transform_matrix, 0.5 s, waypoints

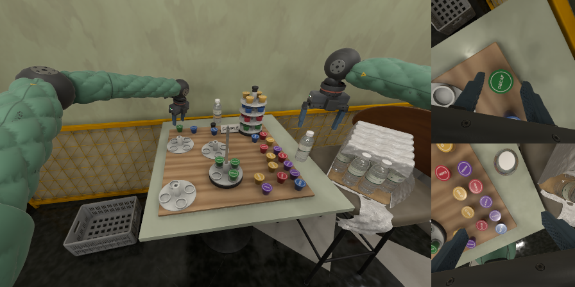R 754 -285 242, 0 0 -100, 0 -100 0, 110. L 995 349 79, 11 21 -97, 89 -46 0, 54. Base. Camera 151 11 566, 80 11 -59, 14 -99 0
right matrix: 1.000 0.000 -0.002 0.754 0.000 -1.000 -0.001 -0.285 -0.002 0.001 -1.000 0.242; gripper: 0.110
left matrix: 0.447 0.888 0.110 0.995 0.861 -0.461 0.215 0.349 0.241 -0.001 -0.970 0.079; gripper: 0.054
base: 0.000 0.000 0.000

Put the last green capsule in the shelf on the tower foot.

right matrix: 1.000 0.000 -0.001 0.754 0.000 -1.000 -0.001 -0.285 -0.001 0.001 -1.000 0.242
left matrix: 0.447 0.888 0.110 0.993 0.861 -0.460 0.215 0.347 0.242 -0.001 -0.970 0.043
